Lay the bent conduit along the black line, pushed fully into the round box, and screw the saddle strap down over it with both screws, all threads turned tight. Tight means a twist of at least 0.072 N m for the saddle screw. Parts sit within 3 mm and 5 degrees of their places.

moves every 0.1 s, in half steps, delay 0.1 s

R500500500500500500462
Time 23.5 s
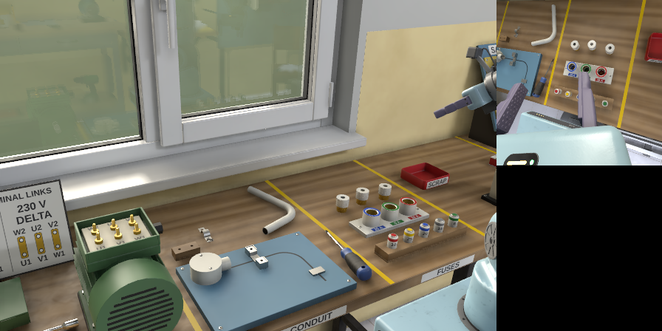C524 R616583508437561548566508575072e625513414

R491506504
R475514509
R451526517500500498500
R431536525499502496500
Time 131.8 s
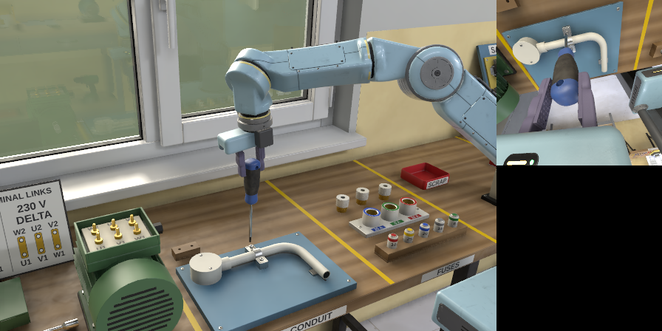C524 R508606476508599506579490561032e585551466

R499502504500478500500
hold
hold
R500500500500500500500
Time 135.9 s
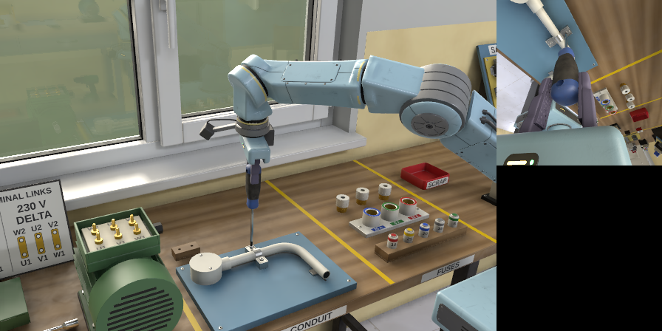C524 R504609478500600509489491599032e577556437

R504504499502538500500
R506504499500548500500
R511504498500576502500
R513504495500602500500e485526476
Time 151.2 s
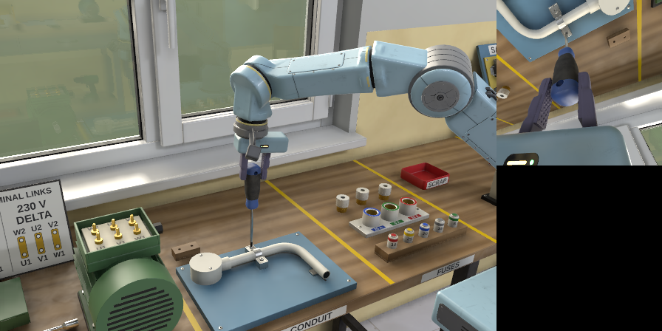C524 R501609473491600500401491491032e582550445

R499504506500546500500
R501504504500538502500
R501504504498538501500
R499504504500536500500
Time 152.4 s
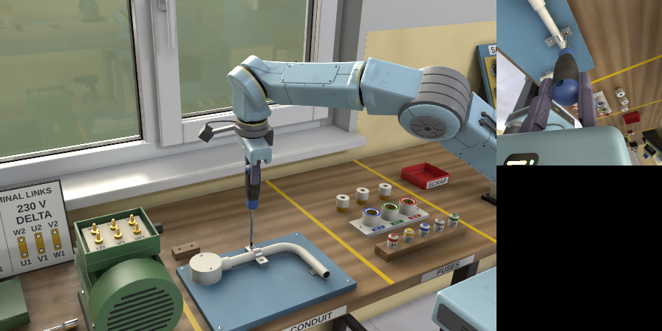C524 R504609477499600509482491598032e577557436

R504506499500538500500
R504506499500538500500
R506506499500550500500
R511506498500580500500
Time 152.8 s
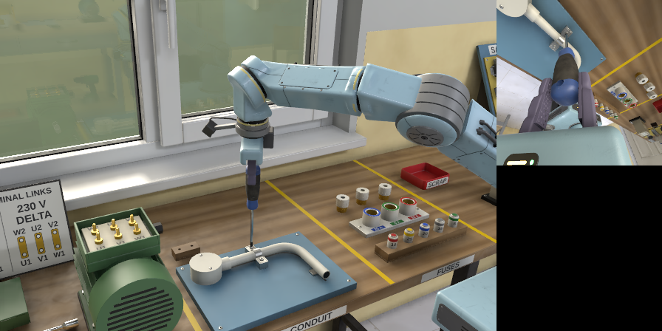C524 R506609478502600509518491598032e576559433

R513506495500604500500
R512506491500612500500
R511502490500596500500
R506494493500554500500
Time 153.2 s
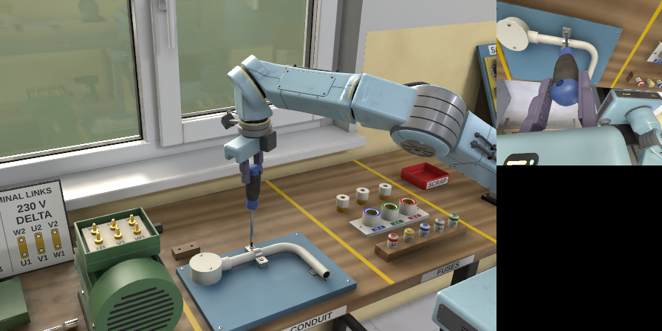C524 R508609476508600505576491564032e573564431

R500486500502500500500
R493488504502440500500
R488494507500400500500
R486498509500388500500
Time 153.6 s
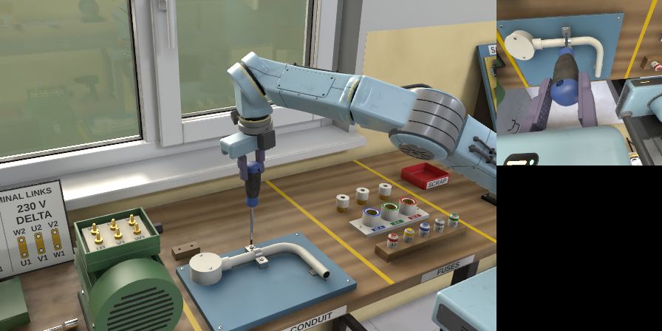C524 R507608477506600507556491582032e575561432

R484498507500388500500
R484500500500386500500
R484500498500388500500
R485498494500388500500
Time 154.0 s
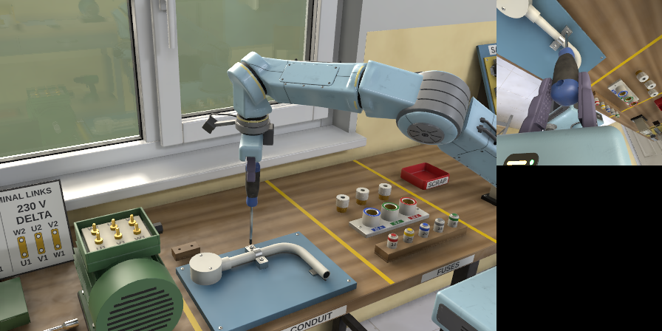C524 R504608477499600509485491598032e578556436

R488498491500386500500
R491498488500388500500
R491500486500388498500
R493500486502390499500e508488520
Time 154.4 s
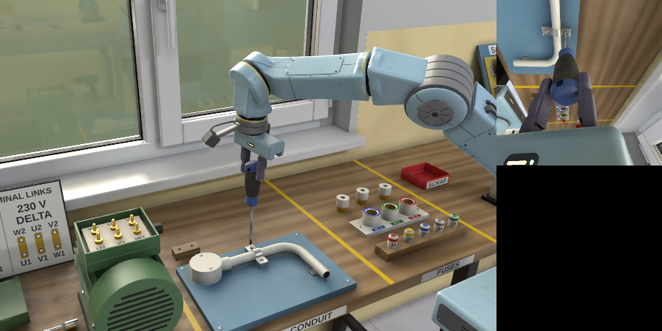C524 R501607475492600505416491553032e581551442

R497500485500392500500e510488521
R502500484500392500500
R505500487500392500500
R508498485500394500500
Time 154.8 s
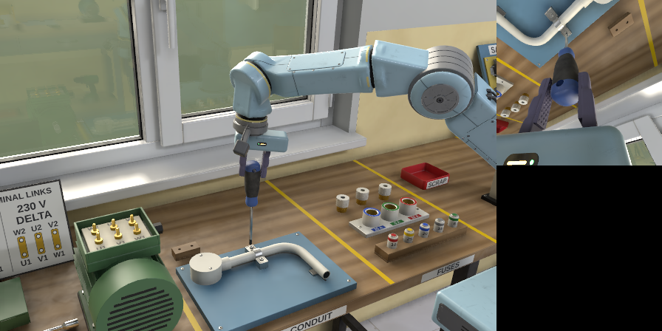C524 R501608472491600498404491475032e583549448

R511498488500396500500
R512500491502396500500
R512500493502398500500
R513500495500396498500
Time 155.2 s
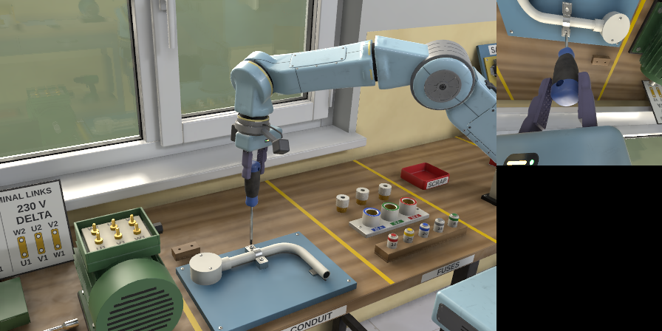C524 R504607469495600492459491409032e585548453

R515500499500396498500
R516500502500398500500
R516500504500398500500
R513500507500398500500
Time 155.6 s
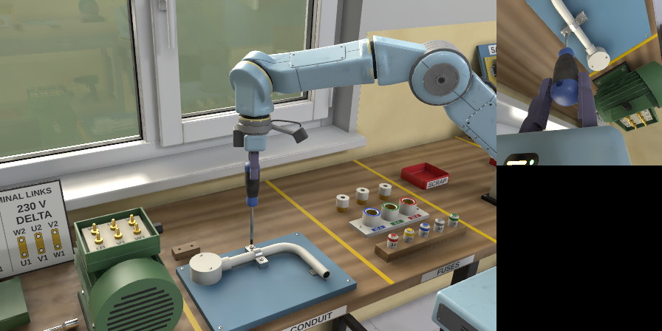C524 R507607469502600491525491404032e585548459

R510500509500396500500
R510500511500396500500
R507500512500396500500
R505500513500396502500
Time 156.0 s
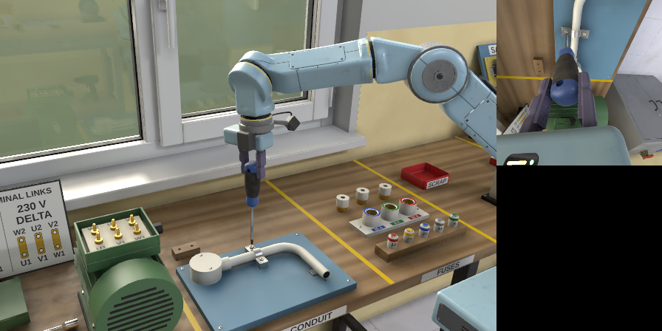C524 R509608471508600495586490449032e585550462

R503500515500396502500
R500498516502398500500
R496498516502396500500
R493500513500394500500
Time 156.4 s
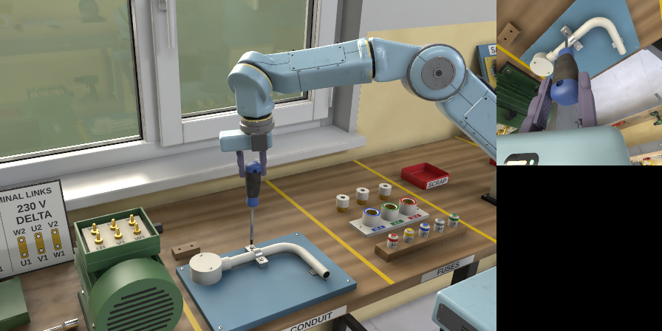C524 R509607475509600503594491534032e585550465

R494500509500420500500
R497500505500464500500
hold
hold
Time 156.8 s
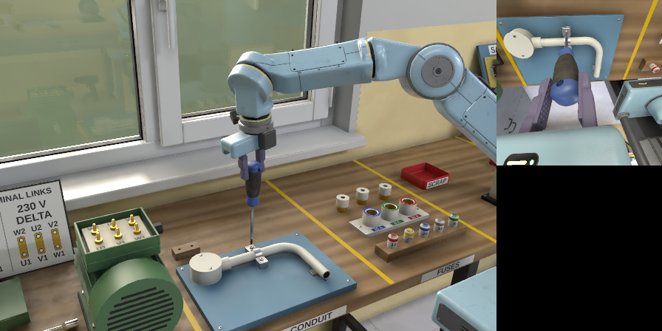C524 R508607476507600506575491565032e585550467

R500502500
R500510498
R499516496500508500500
R501512494500546500500
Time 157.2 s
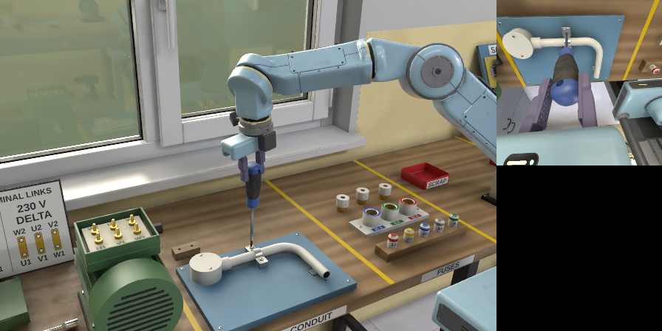C524 R508609476507600505577491563032e585551467

R507506489498584500500e499496485
R505506487498600501500e500494482
R504506484500606500500e502494484
R499506485500606500500e501496486
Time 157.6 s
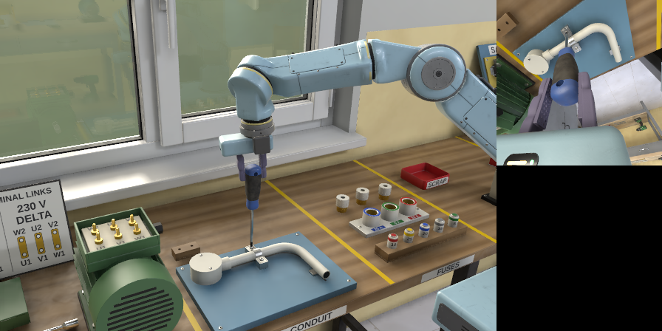C524 R509609473509600498599491490032e585550464

R497506485500606500500
R493506486500604500500
R491506488500604500500
R490506489500604500500
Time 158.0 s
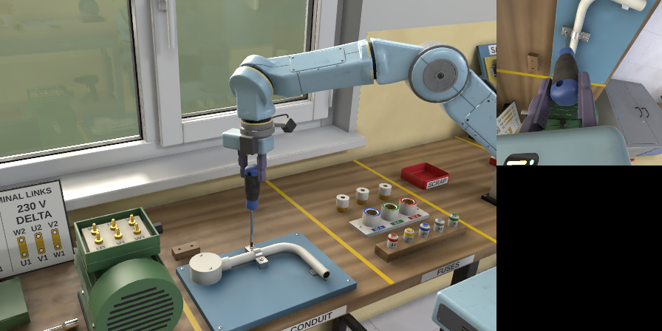C524 R508609470504600492564491423032e585549461

R488506491500606500500
R485506492500606498500
R484504496499606498500
R486504499498604500500
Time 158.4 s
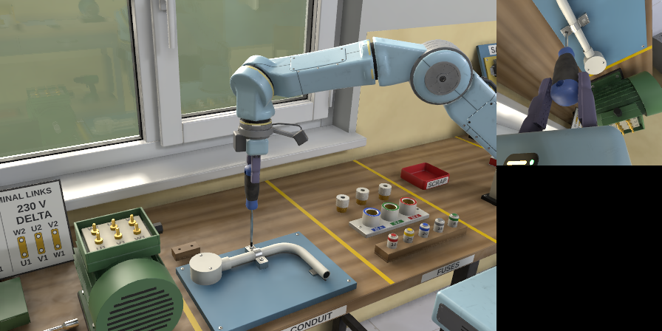C524 R505609469499600492500492400032e585548456

R487504503498604500500
R485506503499606498500
R486506507499606498500
R488504509498608500500e489508467
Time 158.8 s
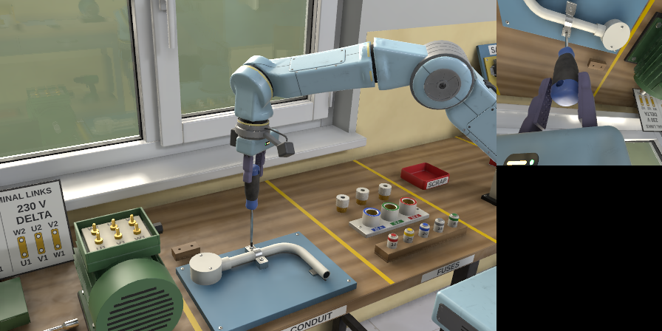C524 R502610470493600495430492429032e584548451

R491504512498610500500
R493504513498610500500
R495504511500594502500
R498504508500566502500
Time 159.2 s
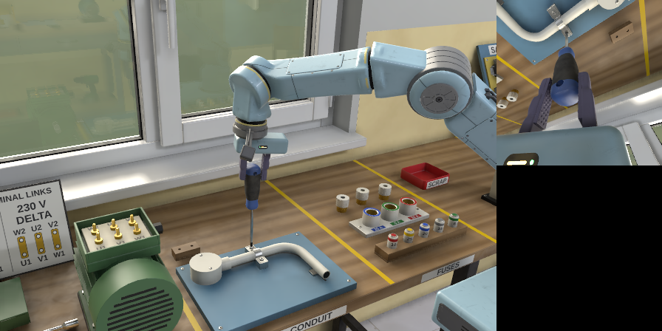C524 R501610473492600501400492498032e582550445

R499504506500544502500
R499504506498538501500
R499504506498538501500
R499504504500538502500
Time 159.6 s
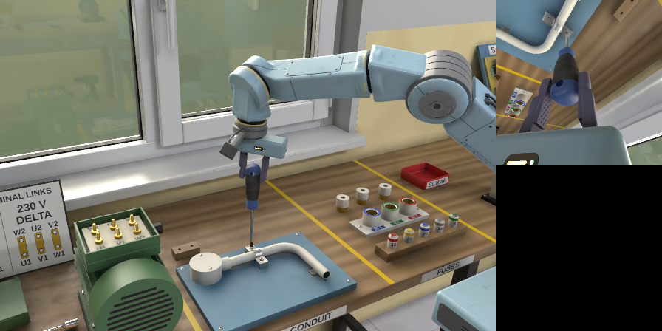C524 R501610474492600503405492529032e581551443

R501504504500548502500
R504506509500578502500
R506506512500592502500
R504506507500574500500
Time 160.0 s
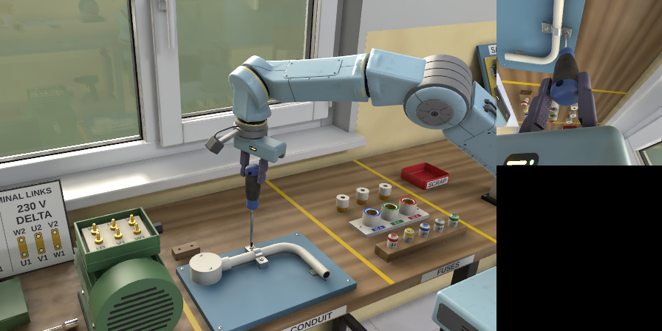C524 R502610476495600507436491576032e579553439

R503504505500550500500
R503504503500540502500
R503504503500538502500
R503504503500540500500
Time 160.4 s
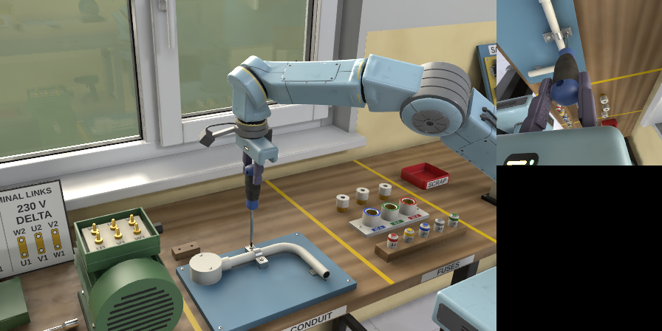C524 R503610477497600508458492591032e578555438

R506506501500550500500
R510506502500580502500
R514506501500604502500e485524474
R515506497500614500500
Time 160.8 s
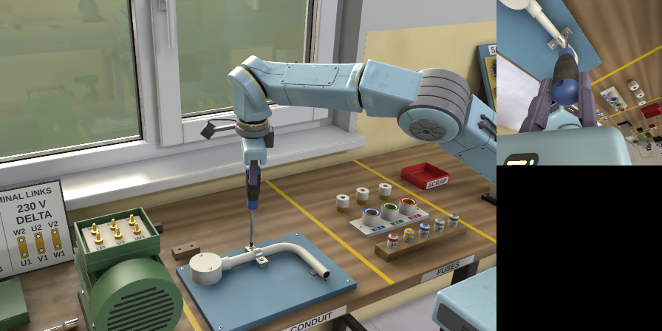C524 R505610478502600508512492599032e576558435

R514506493500604500500
R510506494500574500500
R505506495500550500500
R503506495500540500500
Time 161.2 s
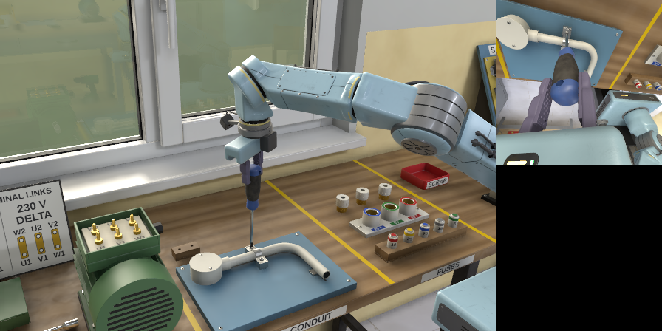C524 R508609477507600506568491573032e574562431

R503506497500540500500
R503506497500538500500
R503502497500532500500
R501494496500518500500
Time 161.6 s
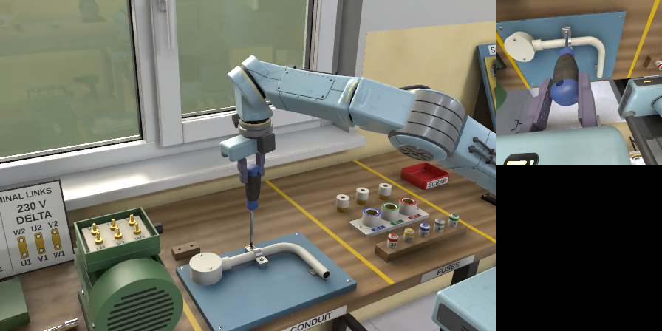C524 R508609476508600504584491554032e573564430

R498488500500490500500
R494488507500440500500
R489494510500402500500
R486498509500388500500
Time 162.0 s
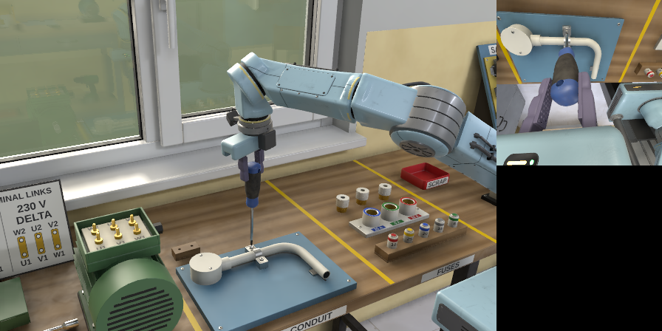C524 R507608477505600507547491588032e575561433

R485498505500388500500
R484498500500388500500
R484498498500386500500
R485500494500386500500
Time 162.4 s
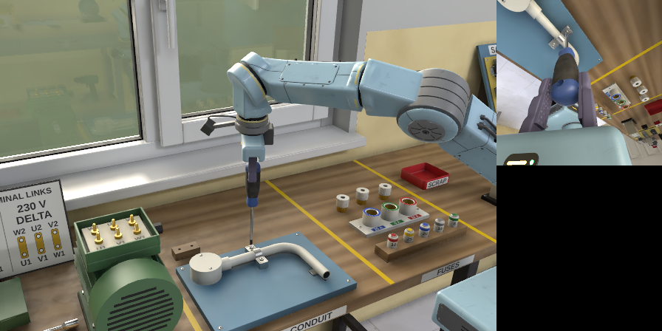C524 R504608477499600509475491596032e578556437

R486500491500386500500
R489498487500386500500
R493500486500388500500
R495500487500390500500e510488521
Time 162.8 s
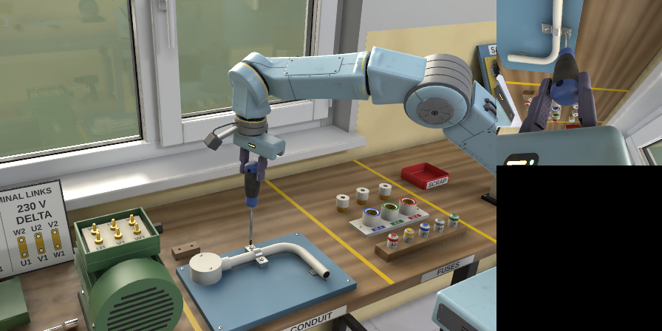C524 R501608474492600504406491534032e581551442

R497500485500392500500
R500498484500392500500
R505498487502392500500
R507500487502394500500
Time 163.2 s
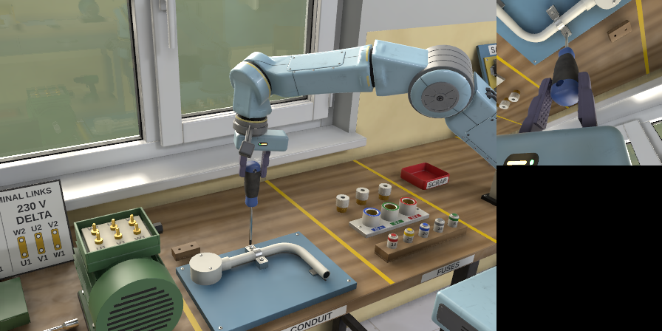C524 R501608471491600497411491456032e583549448

R509500486500396498500
R512500491500398498500
R514500493500398500500
R515500495500396500500
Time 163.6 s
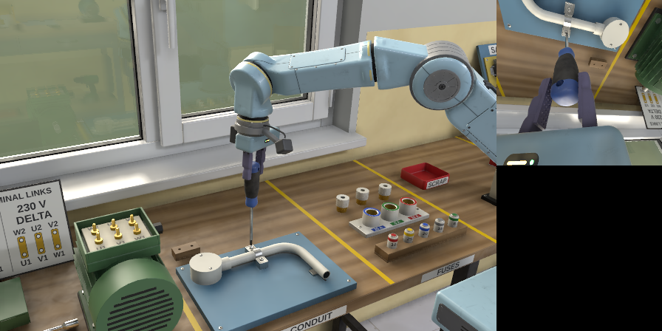C524 R504608469497600491468491406032e585548454

R515500499502398500500
R514500501502398500500
R514498503500396500500
R513500507500396500500
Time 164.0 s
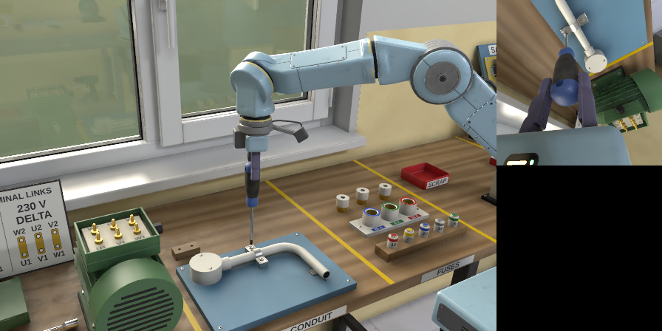C524 R507608469502600491534491406032e585548459

R512500509500396500500
R512500511500396500500
R507500514500396500500
R505500513500398500500
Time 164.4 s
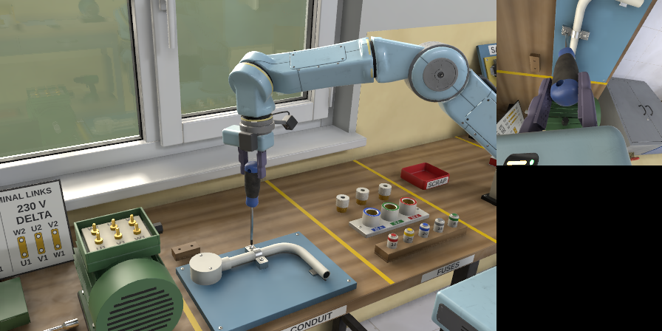C524 R509608472508600496594491467032e585549463

R501500515500398500500
R499500514502396500500
R496500516500394500500
R495498513500394500500
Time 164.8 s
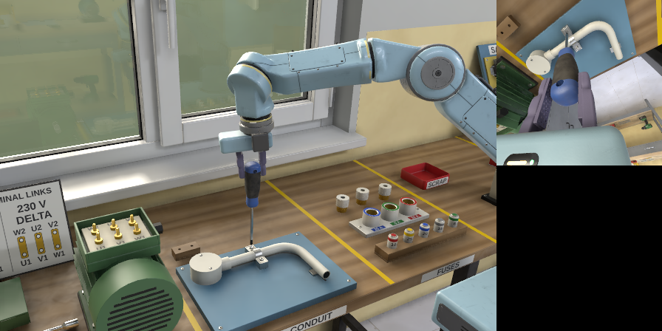C524 R509608474509600502593491534032e585550466

R493500511500422500500
R497500505500464500500
R498500500500492500500
hold
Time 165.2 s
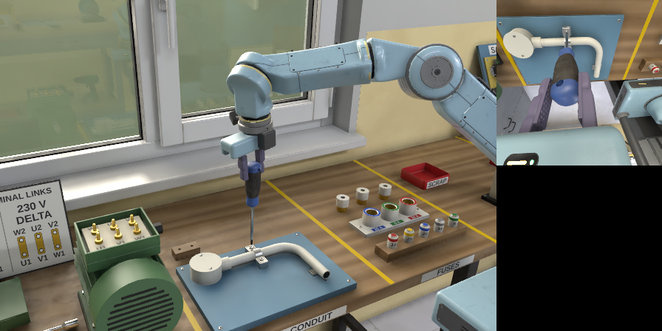C524 R508608476507600505575491565032e585551467

R500500500500500500500
R500506500
R500514500500502500500
R503514497500528500500
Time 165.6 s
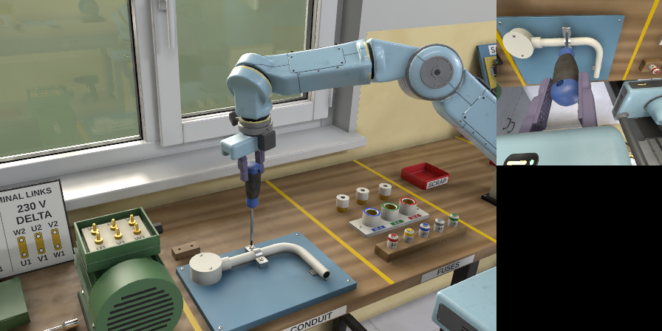C524 R508609476508600505577491563032e585551467

R506508491500570502500
R507506487500596502500e502490482
R504506484500606502500
R502506484500608500500
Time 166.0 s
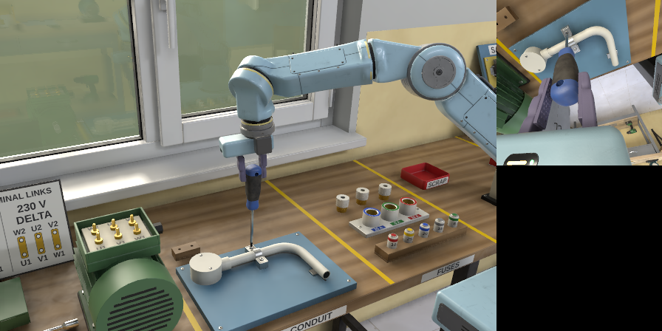C524 R509610473508600500599492508032e586549464

R497506485500606500500
R495506487500604500500
R493504488500602500500
R490504489500604500500
